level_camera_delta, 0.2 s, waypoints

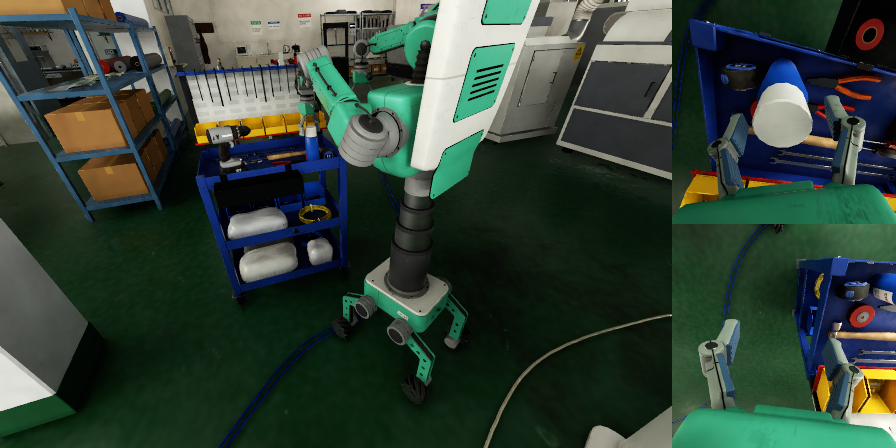R 111 268 1452, 0 100 0, -99 0 -16, 90. L -136 373 1342, 0 100 -1, -72 0 -70, 84. Base. Camera 555, -2 56 83, 100 3 0

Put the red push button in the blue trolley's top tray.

R500500500 L488453489500501500496 B500500500
